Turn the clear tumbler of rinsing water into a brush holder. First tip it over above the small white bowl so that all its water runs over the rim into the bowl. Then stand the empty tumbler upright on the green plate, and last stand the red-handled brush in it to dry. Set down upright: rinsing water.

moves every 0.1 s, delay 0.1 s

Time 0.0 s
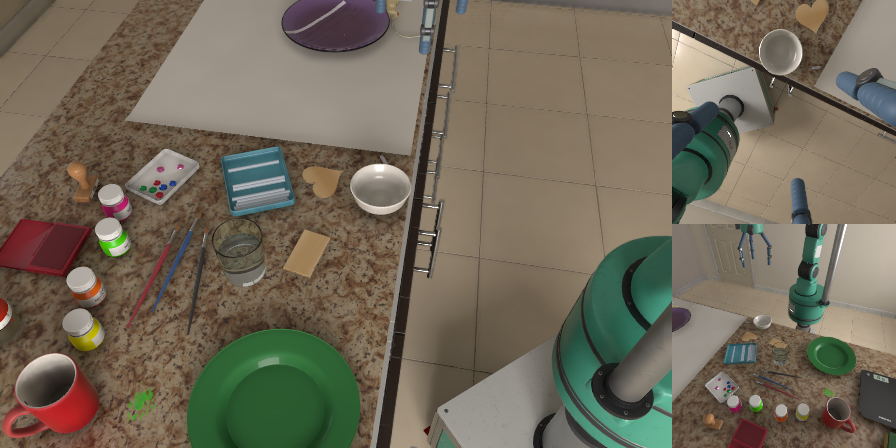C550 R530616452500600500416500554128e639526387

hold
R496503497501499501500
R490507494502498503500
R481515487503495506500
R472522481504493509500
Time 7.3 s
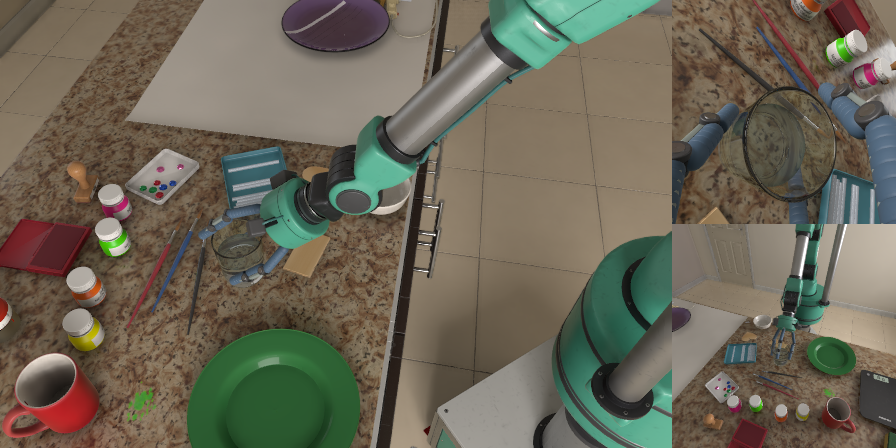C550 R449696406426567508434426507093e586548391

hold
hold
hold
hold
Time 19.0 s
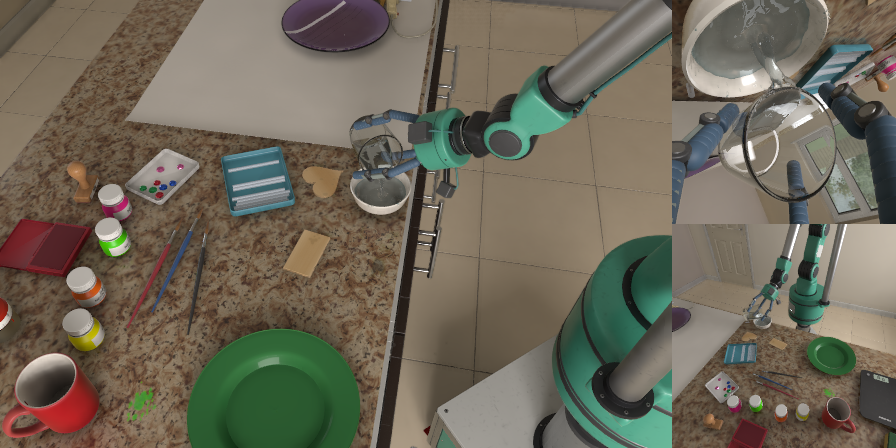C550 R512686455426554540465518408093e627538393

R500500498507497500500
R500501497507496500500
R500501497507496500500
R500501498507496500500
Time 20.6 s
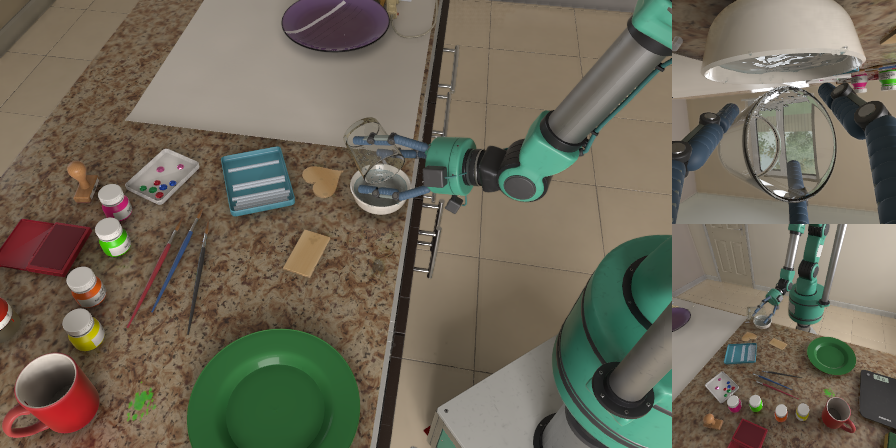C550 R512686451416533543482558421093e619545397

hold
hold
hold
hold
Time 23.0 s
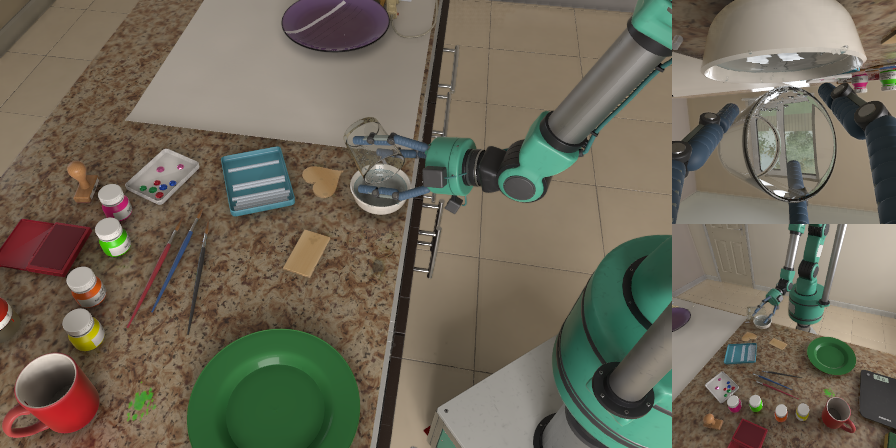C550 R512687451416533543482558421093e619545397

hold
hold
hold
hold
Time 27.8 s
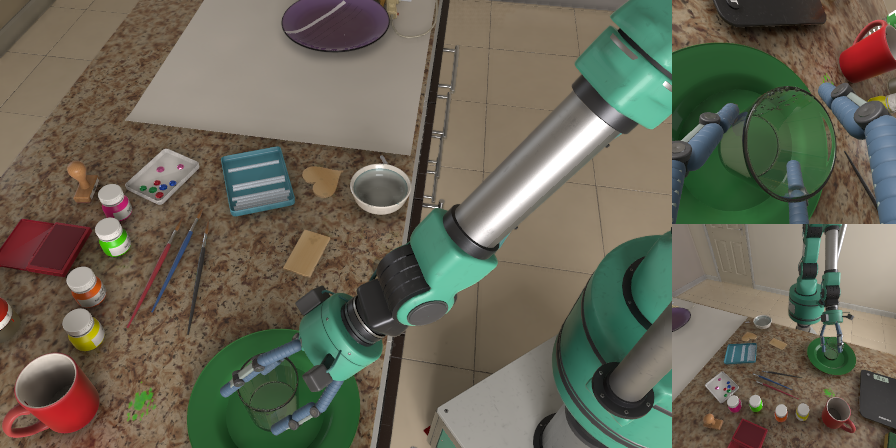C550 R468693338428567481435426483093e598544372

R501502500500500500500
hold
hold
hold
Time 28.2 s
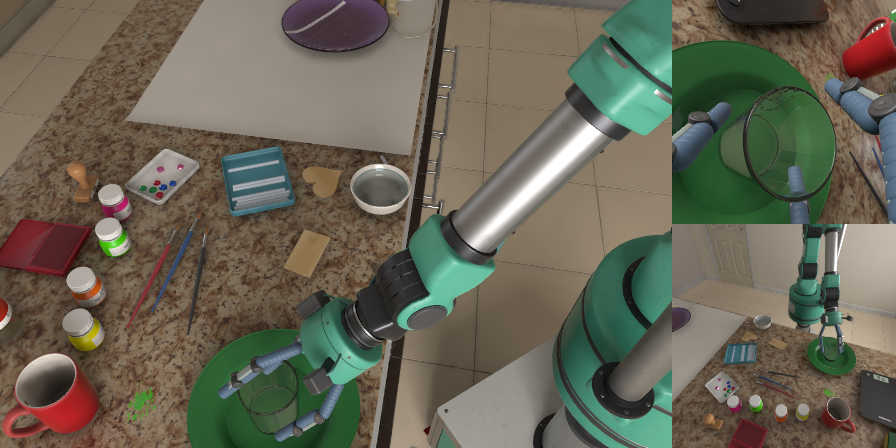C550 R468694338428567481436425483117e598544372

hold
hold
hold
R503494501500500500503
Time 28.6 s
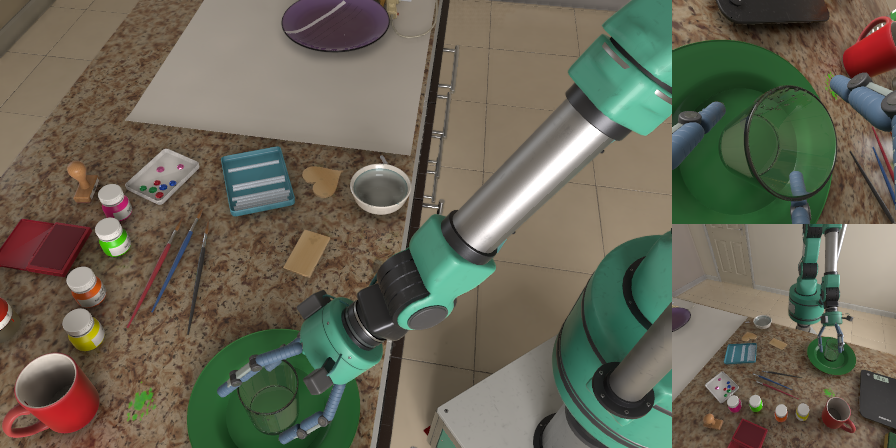C550 R468694338428567481435426483117e598544372

R507488502500500500508
R511477503
R513470504
R511461505
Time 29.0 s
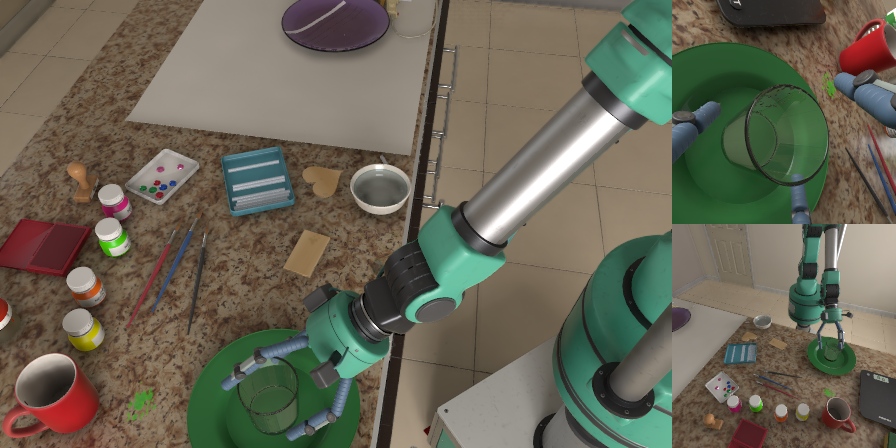C550 R471687339428567481436425483125e607540374

R505460507500501499491
R492466513500503497500
R481475521501504496476
R469486528501506494500e490503504
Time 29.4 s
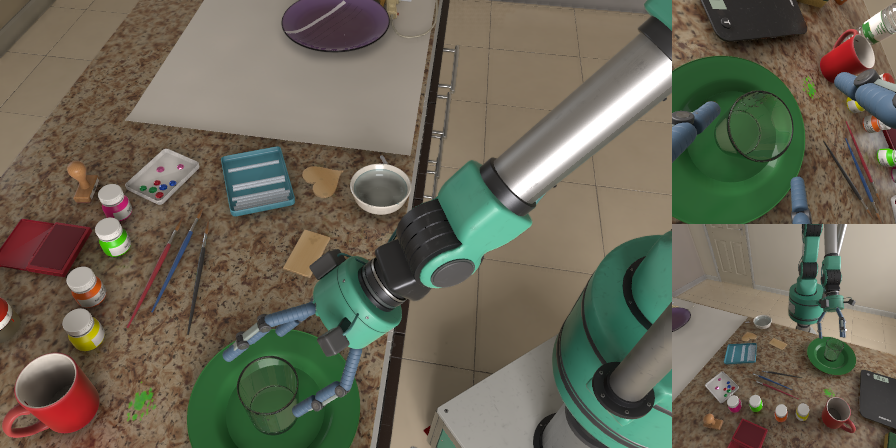C550 R471672343429568483433427485125e616536378

R463494534501507493468
R461500539501508492500
R463503543501508490488
R466508544501508488500
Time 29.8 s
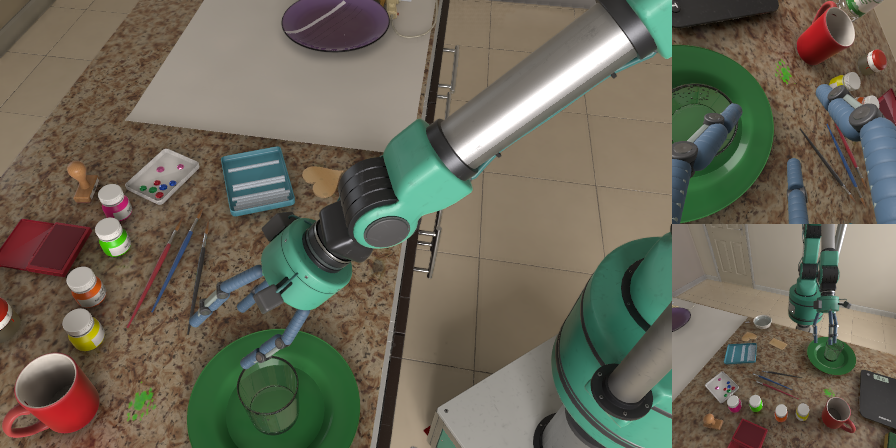C550 R456670357436576491424435491085e604539379

R468513544501509487490
R470515544501509486500
R472516544500508484490
R472516545500508484500
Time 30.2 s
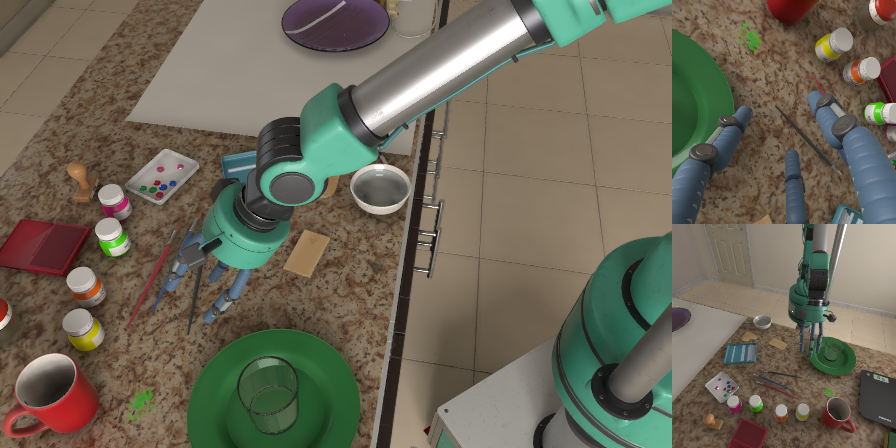C550 R443675376453588498412453501064e584545383

R472516544500508485490
R472516542500508485500
R472515542500507485491
R473516541500507485500
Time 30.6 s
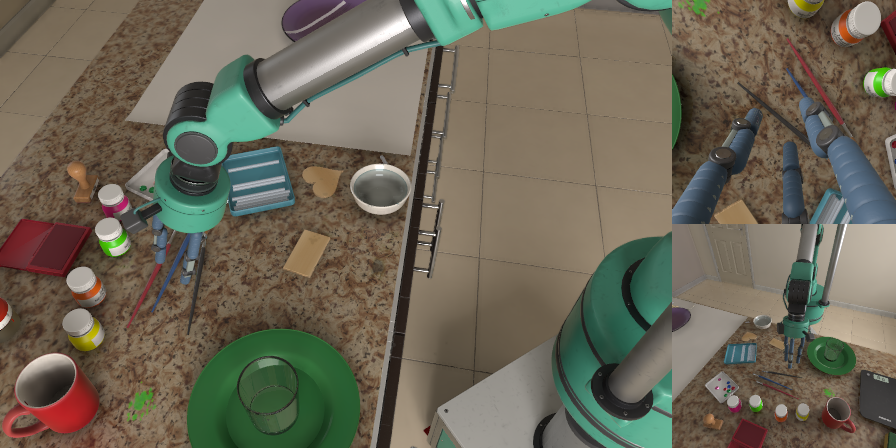C550 R431682394475597500404475511043e562557389

R474517540499506486496
R478521534499505488500
R483525527500504491500
R488527517500503495500
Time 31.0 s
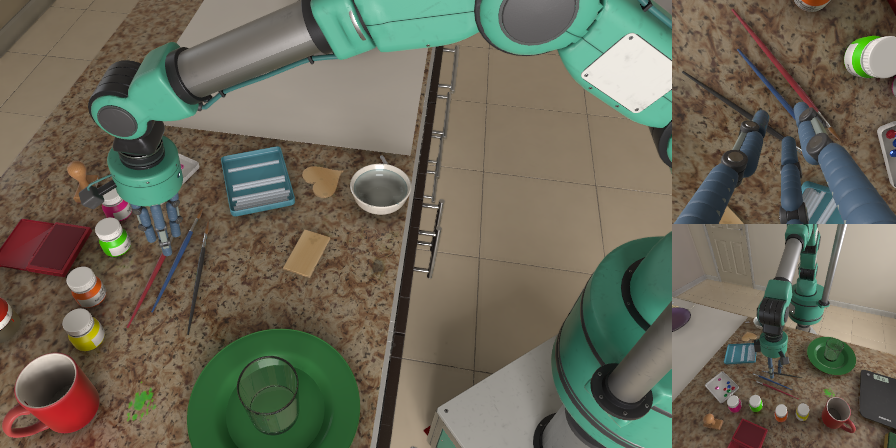C550 R420691410495600500402495520032e542575396

R492528511500502497500
R496522506
R498515503500500500500
R500507502500500500500
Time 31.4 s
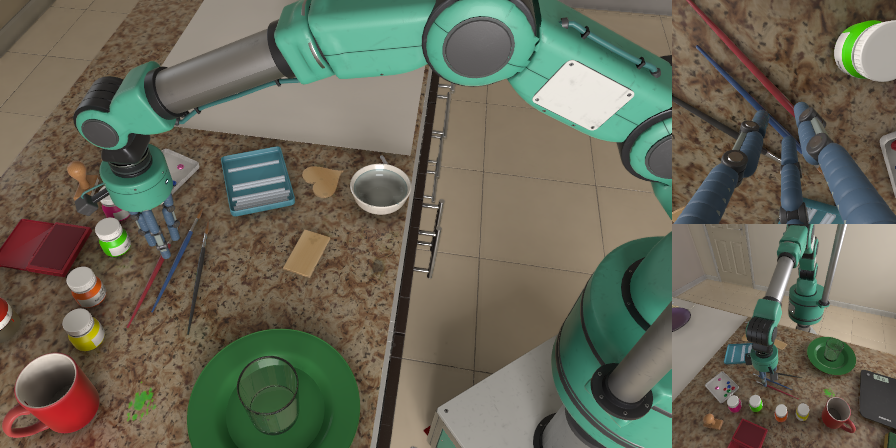C550 R417701414500600500402500522032e536582399

R500503501
hold
hold
R499502500500500500496
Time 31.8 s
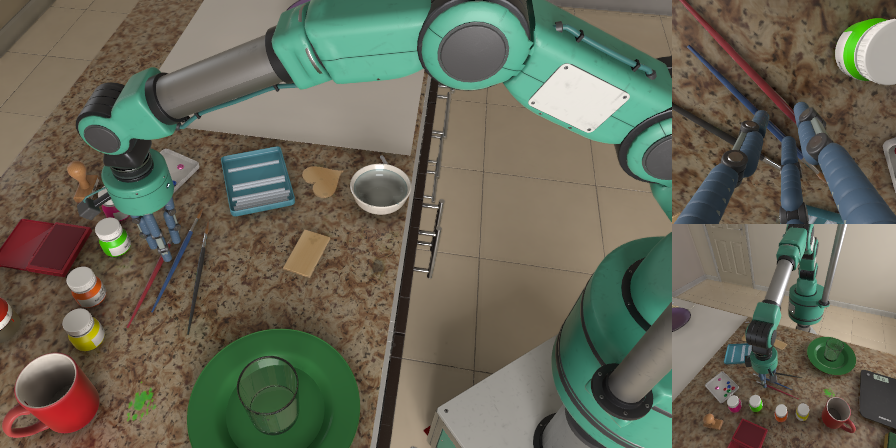C550 R417703414500600500402500522032e536583399

R498506500
R498510501
R498511501
R499508501
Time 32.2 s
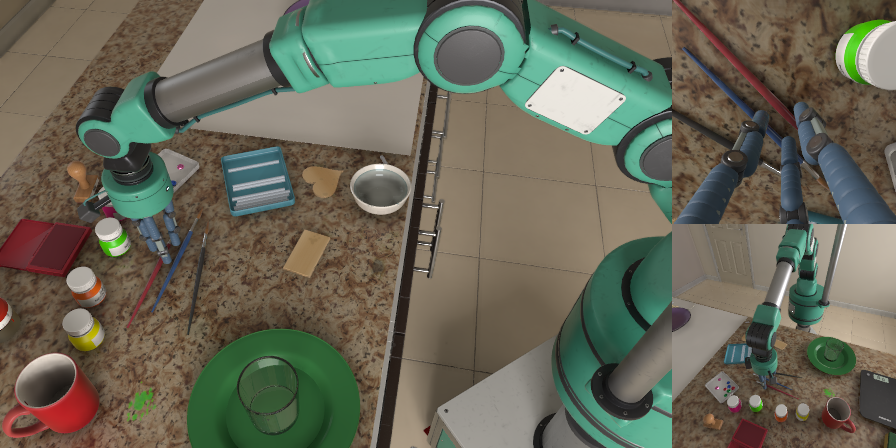C550 R417706415500600500402500522028e534585399

R499505501
R500502500
hold
R500500500500500500471
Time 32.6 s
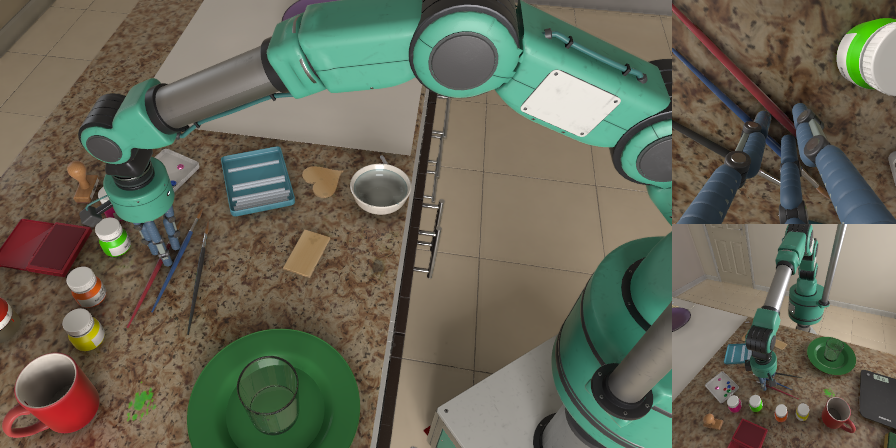C550 R416708415500600500402500522028e534586399

hold
hold
hold
hold
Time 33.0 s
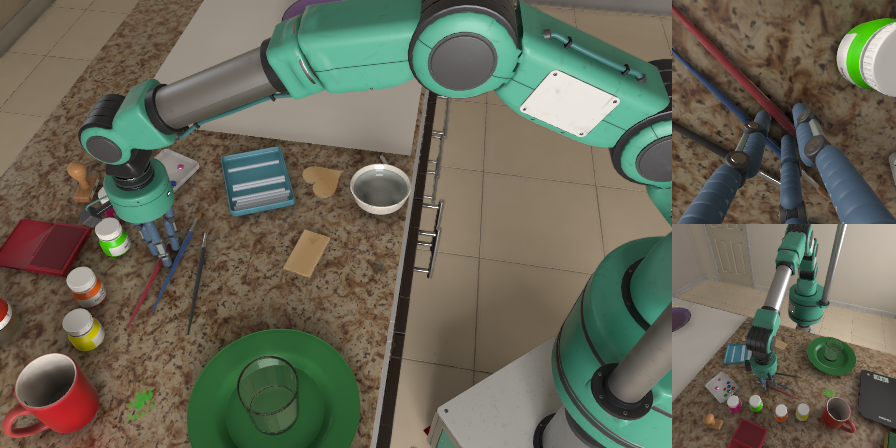C550 R416708415500600500402500522021e534586399

hold
hold
hold
R500494499
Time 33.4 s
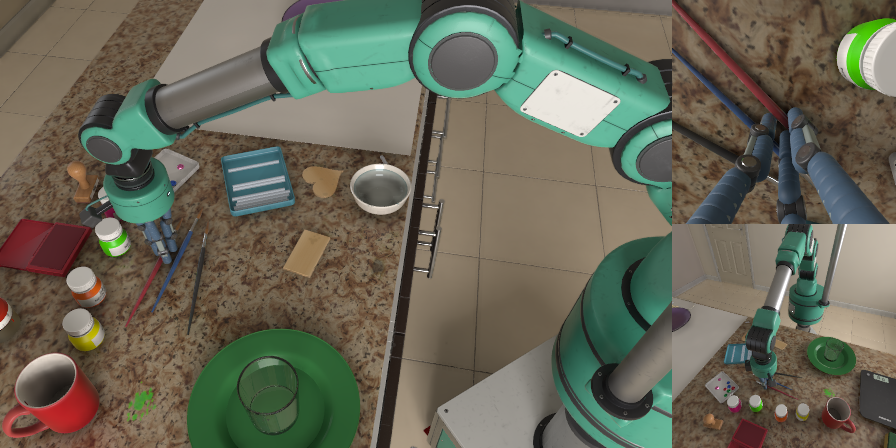C550 R416708415500600500402500522016e534586399

R501486499
R502474497501500503500
R502466494501499505500
R504457488501498508500
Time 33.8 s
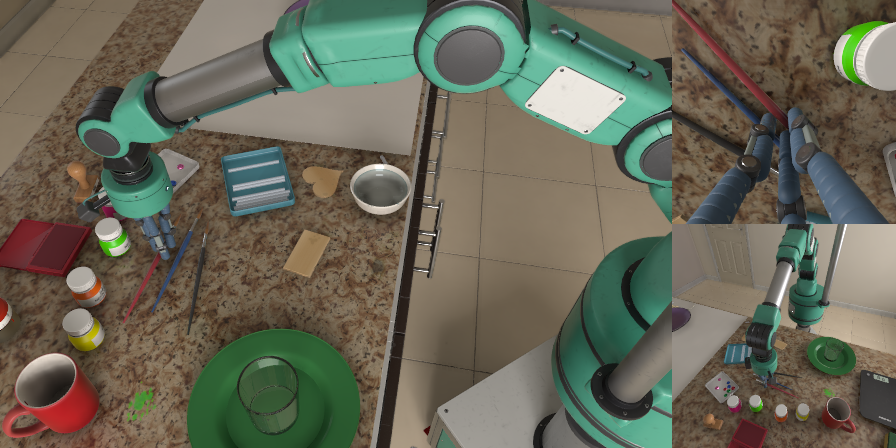C550 R416701414497600501402497522016e538579398

R505454485501497510500
R508456482502495511500
R508461480502493511500
R508471478503489510500
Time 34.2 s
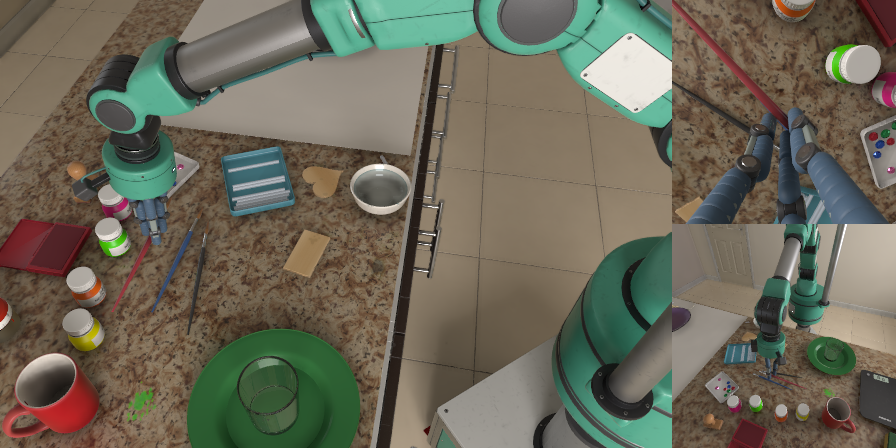C550 R419682407482598502403482516016e553563393

R509478478503485508500
R509483479504484507500
R509485478505483507500
R510484478505483507500
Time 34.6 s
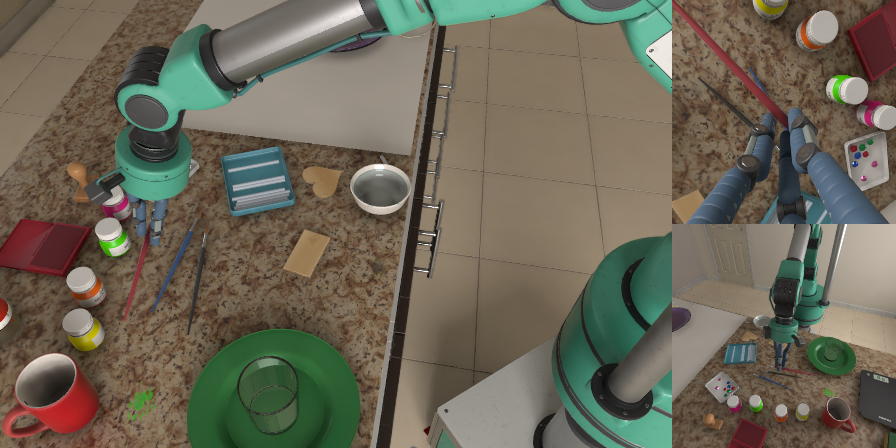C550 R422673398469595502405469494016e565554388

R509485478505483507500
R508485478505483507500
R509485477506483507500
R509484478506484507500
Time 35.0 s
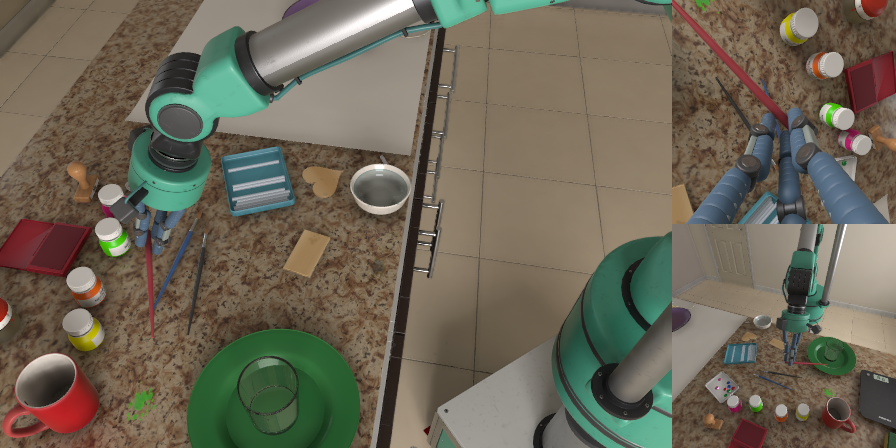C550 R426667388458591501414461467015e576548385

R509484478506484508500
R509484478507484508500
R509485478507484507500
R509485477508484507500
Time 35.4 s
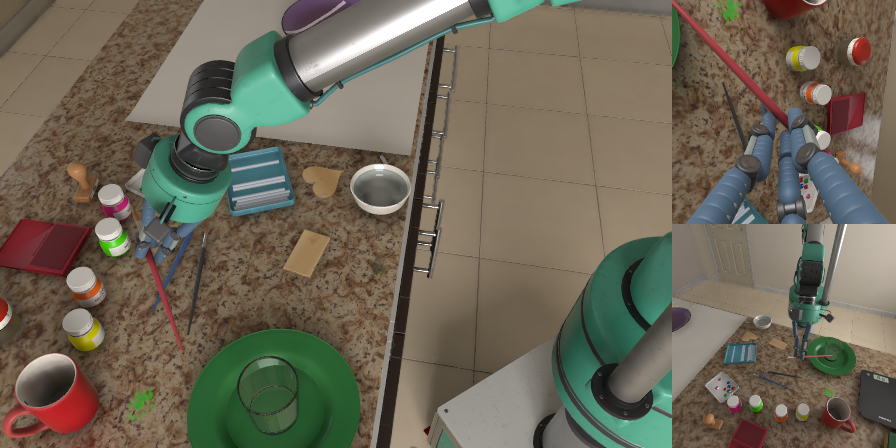C550 R430660379448586499429457444015e586543382

R509485478508484508500
R509484478508484508500
R510484477508485508500
R509485478508485508500
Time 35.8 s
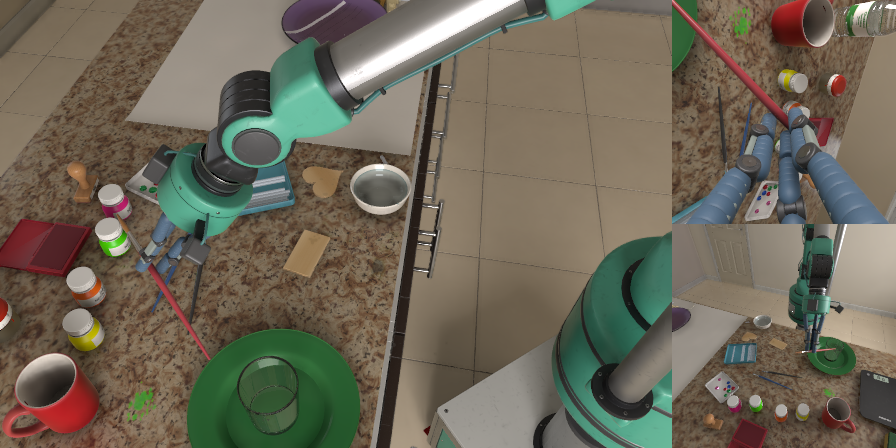C550 R434653369439579496450458424015e595540380

R509484477509485508500
R509484477509486508500
R509485477509486508500
R510486477509486508500
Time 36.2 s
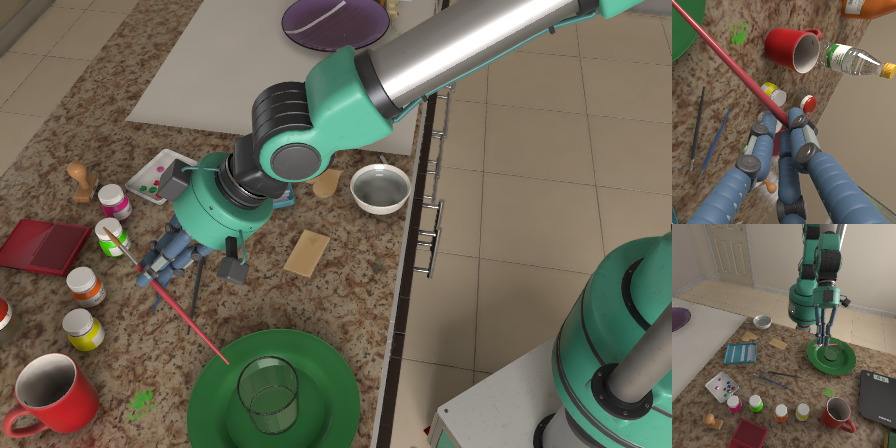C550 R438647359431572492473464411015e604537379

R510488477509486509500
R510492475510486508500
R511495474511486508500
R511501473511486507500
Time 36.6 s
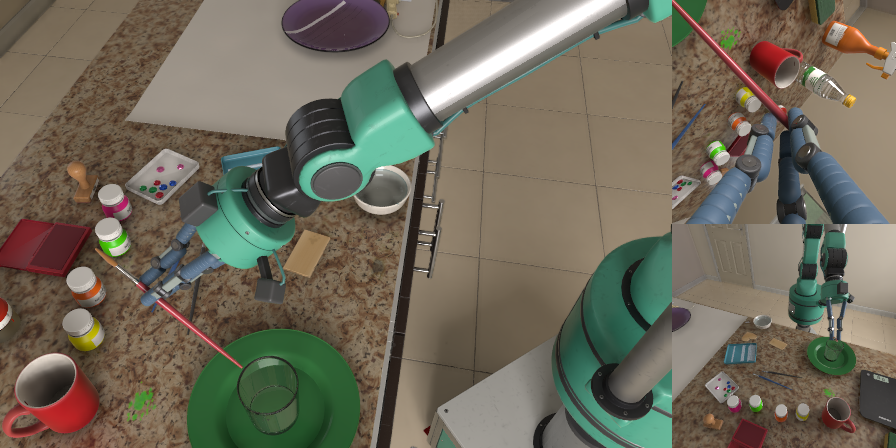C550 R442642350425564488496476403015e610536378

R512503473510486507500
R511503474510487507500
R510503474509488507500
R508503479507491505500
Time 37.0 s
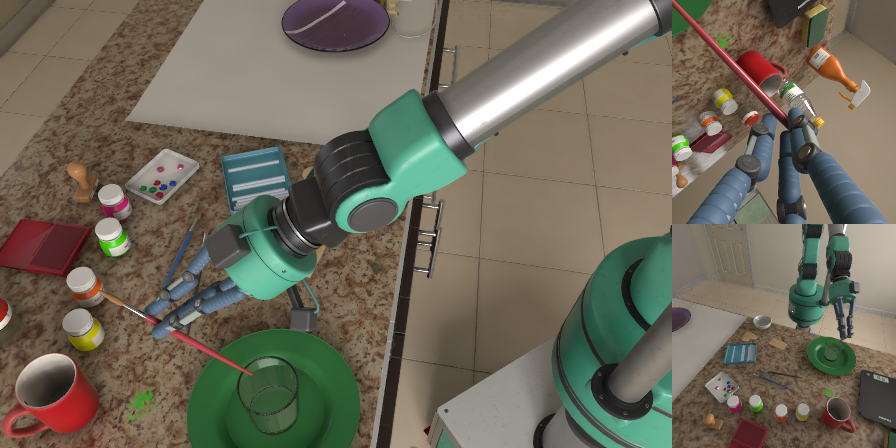C550 R447644339421558482517493402015e613536377

R507502485505494503500
R504500491503497502500
R501500496501499501500
R500501500
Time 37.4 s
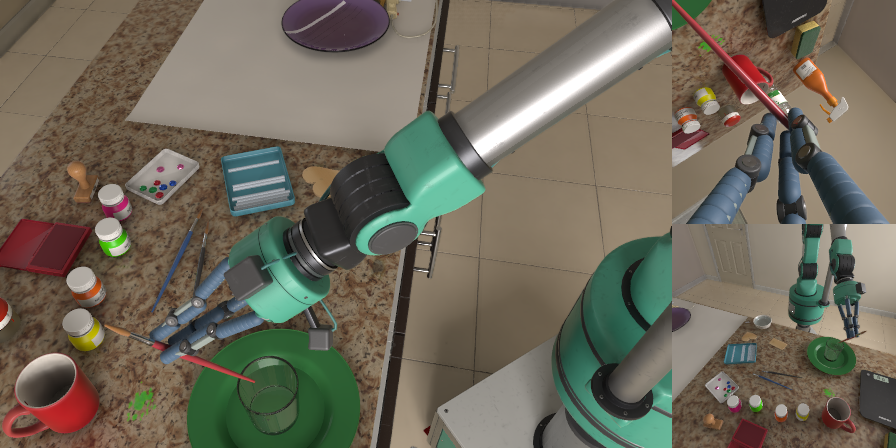C550 R449644334420556479525500403015e614537376

R500500500
hold
hold
R502504501
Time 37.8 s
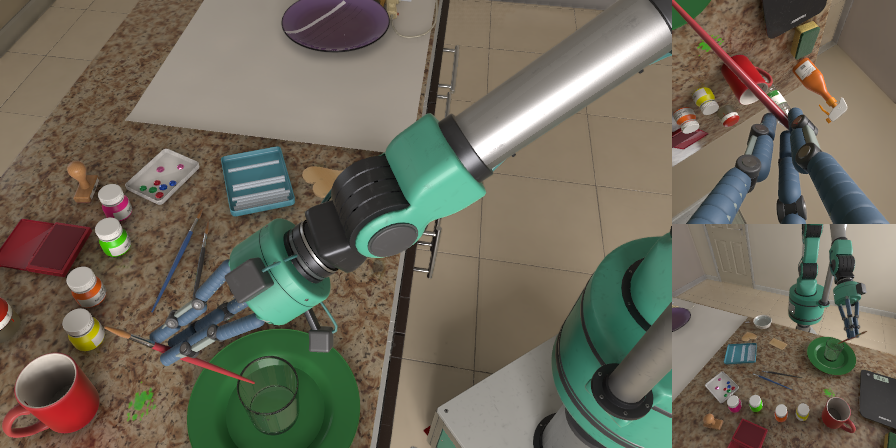C550 R449644334420556479525500403015e614537376

R503509501501500499500
R505516502
R507522502501500498500
R508526503501500498500
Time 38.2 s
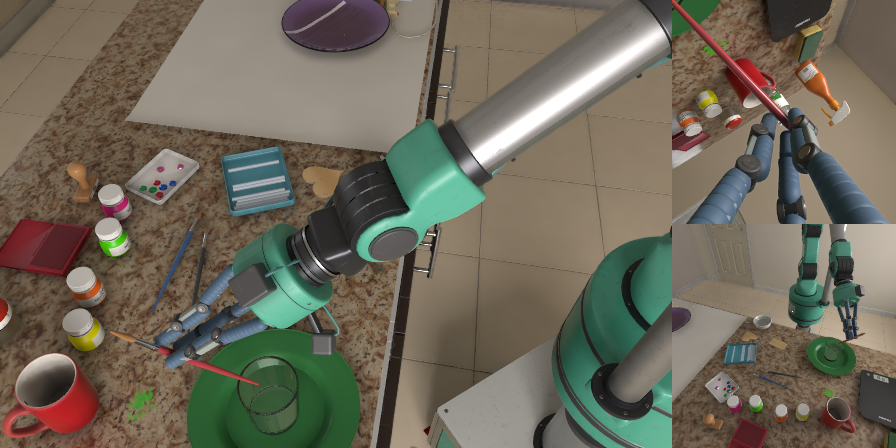C550 R450650334421557480525500403015e613538376

R508526503500501498500
R508528503500501497500
R509527503501500497500
R508525502501500498500
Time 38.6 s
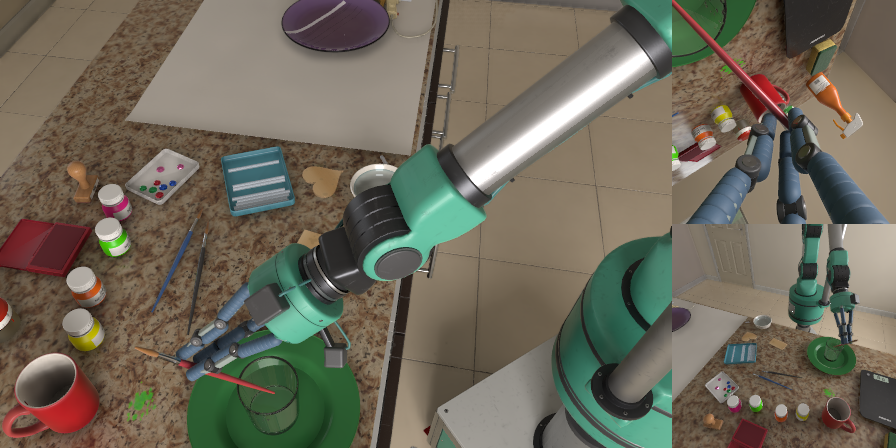C550 R454661335423560480524500403015e610540375

R507521502501500498500
R505517502
R504513501500500498500
R503508501
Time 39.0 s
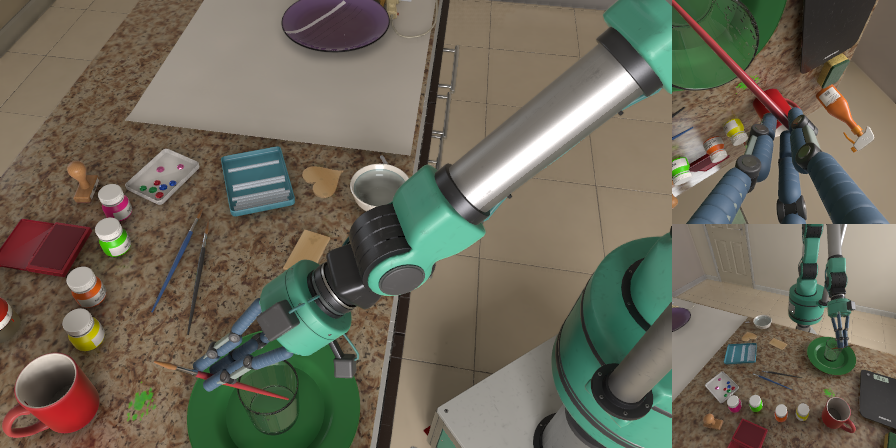C550 R456670336424562481525501403015e607541375

R501504500500500499520
R501502500
hold
hold
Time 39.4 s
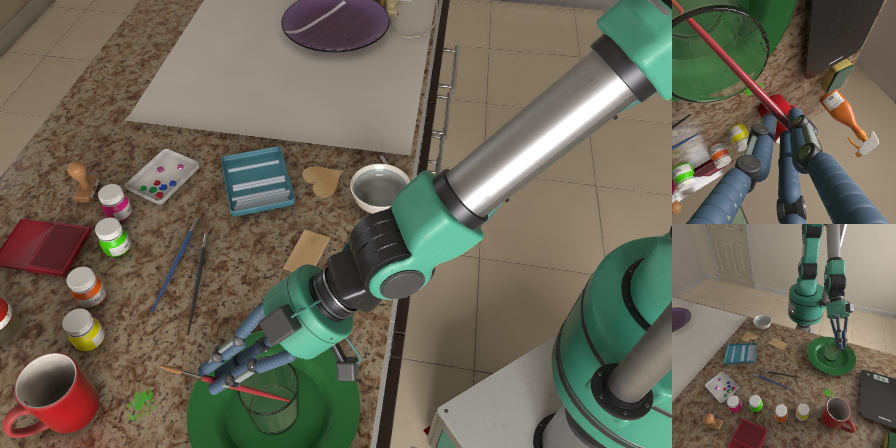C550 R457672336425563481525500403015e607542375

hold
hold
hold
hold
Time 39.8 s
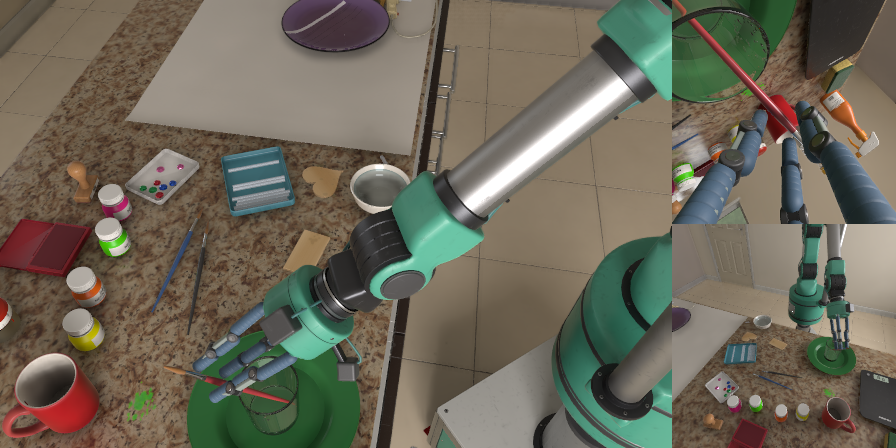C550 R457672336425563481525500403036e607542375

R503497501
R507493502500500500503
R514487504
R519483505500500500514
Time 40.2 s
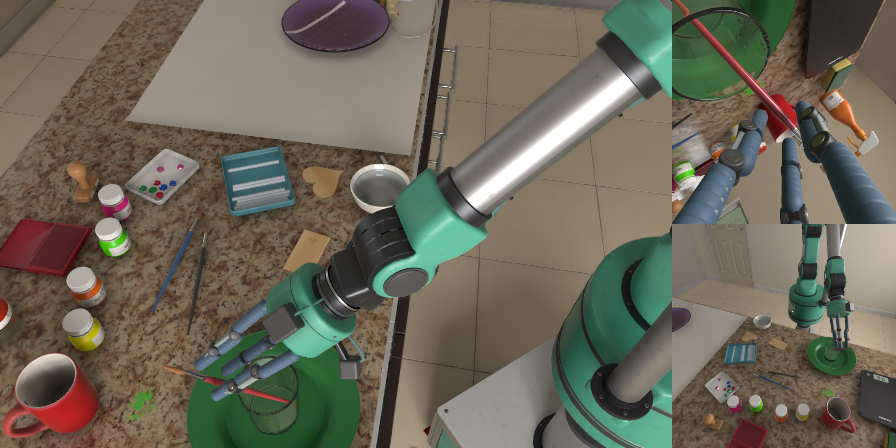C550 R459670337425563481525500403036e611540376

R524476506
R527471506501500499528
R528467507
R527468507500500499506
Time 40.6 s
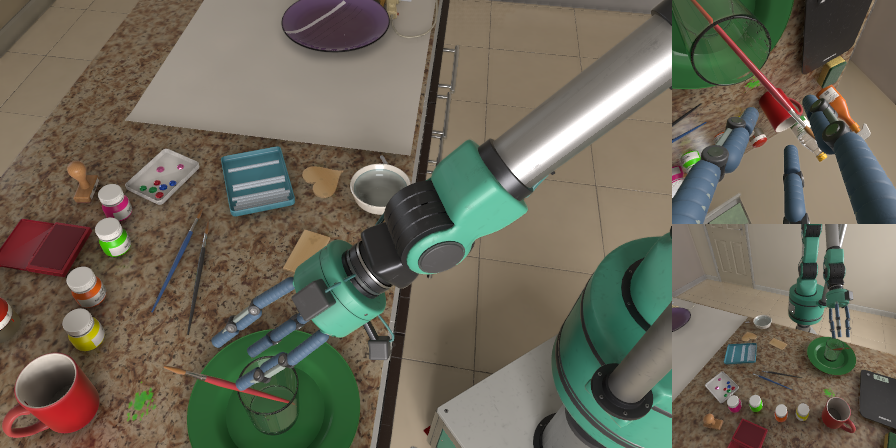C550 R470659339425563481525501403064e627535380

R521475505
R514483503
R506491502501500499500
hold
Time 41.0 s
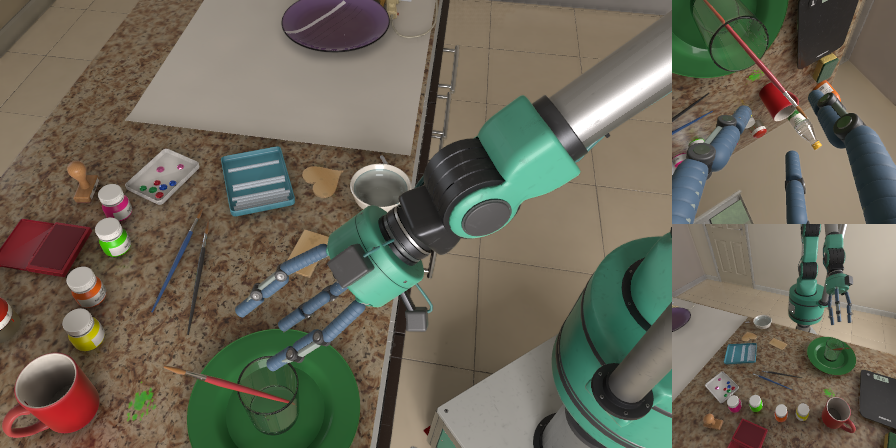C550 R478650341425564481525500403070e637533382

R500500500
hold
hold
R500500500500500500500
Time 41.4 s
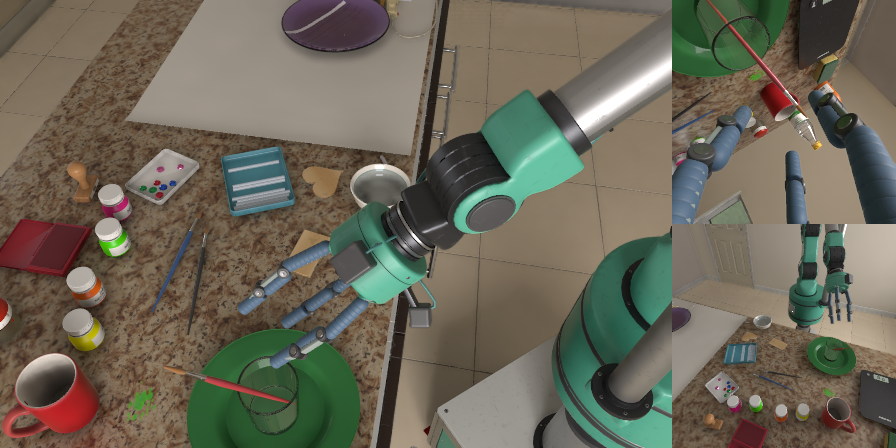C550 R478649342426564481525500403070e637533382

hold
hold
hold
hold
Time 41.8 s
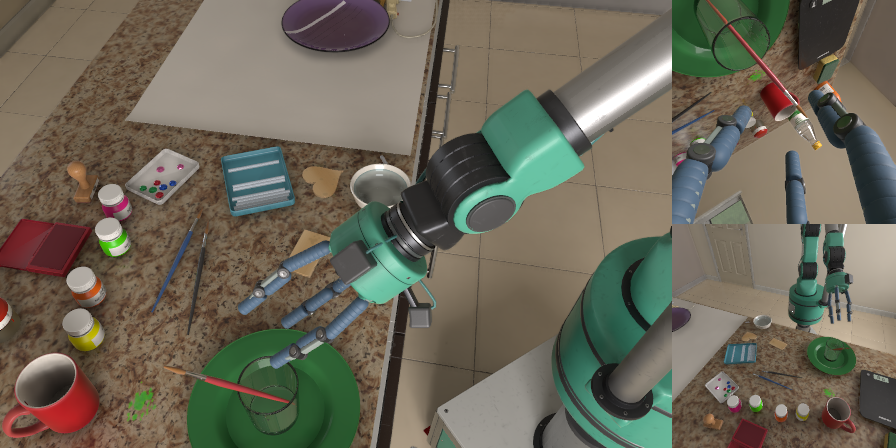C550 R478650342426564481525500403070e637533382

hold
hold
hold
hold
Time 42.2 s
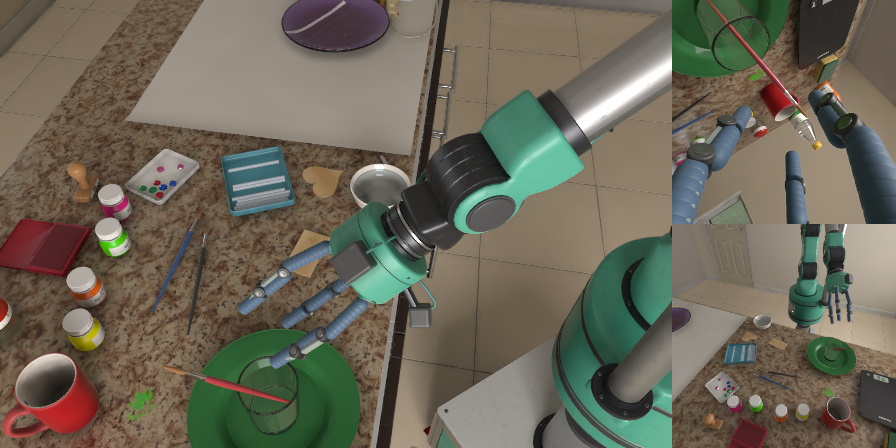C550 R478650342426564481525500403070e637533382

hold
hold
hold
hold
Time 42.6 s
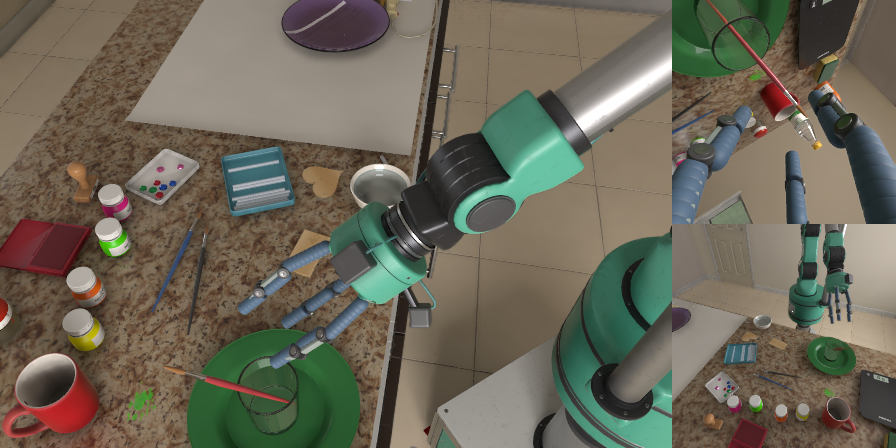C550 R478650342426564481525500403070e637533382

done
